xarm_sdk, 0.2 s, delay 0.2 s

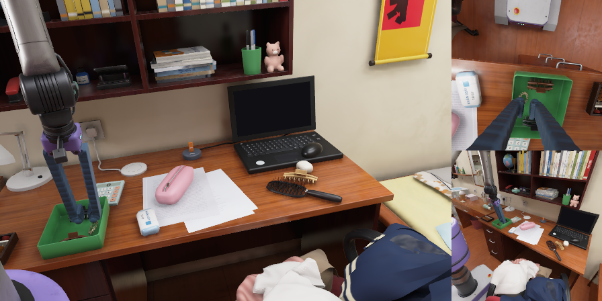R 594 -10 76, 31 11 -95, 0 99 11, 14. Camera -253 -280 621, 88 -16 -44, -21 -97 -7
arm.set_servo_cartesian([594.5, -9.9, 76.3, 173.4, 17.8, 178.2])
arm.set_gripper_position(62)

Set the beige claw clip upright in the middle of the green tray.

arm.set_servo_cartesian([594.7, -8.2, 109.0, 173.4, 17.8, 178.2])
